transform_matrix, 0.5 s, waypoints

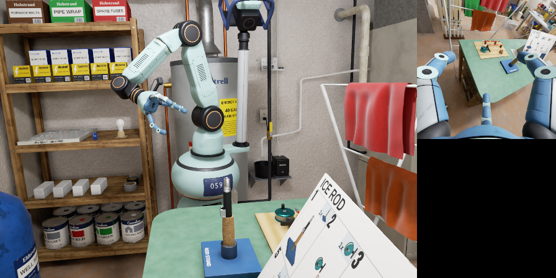R 220 -240 1203, 72 55 -42, 55 -83 -13, 120, tips 0 -68 147, 59 34 147, -59 34 147. Base. Camera 1281 -557 1319, -90 39 -19, 40 91 -4
matrix: 0.419 0.547 0.725 0.220 0.131 -0.826 0.547 -0.240 0.899 -0.134 -0.418 1.203; gripper: 0.120; thumb: 0.000 -0.068 0.147; index: 0.059 0.034 0.147; middle: -0.059 0.034 0.147
base: 0.000 0.000 0.000

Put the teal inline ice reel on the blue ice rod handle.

matrix: 0.406 0.778 0.480 0.319 0.554 -0.627 0.548 -0.169 0.727 0.043 -0.685 1.133; gripper: 0.085; thumb: 0.000 -0.055 0.147; index: 0.041 0.024 0.147; middle: -0.041 0.024 0.147
